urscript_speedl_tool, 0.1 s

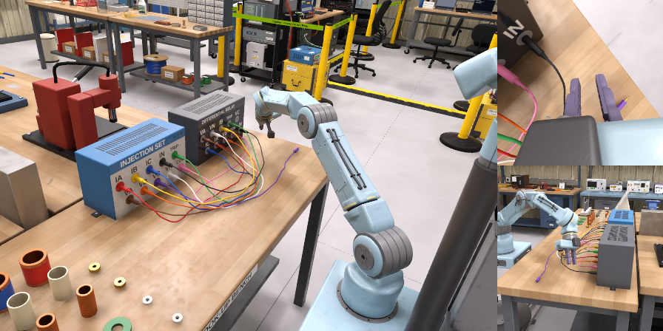R 98 626 1430, 2 82 58, 85 -32 42, 22. Camera 1596, 3 50 87, 100 -6 0

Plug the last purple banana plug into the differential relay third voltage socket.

speedl(in_tool([-0.068, 0.099, -0.011, -0.24, -0.29, 0.94]), a=5)
rq_move(178)
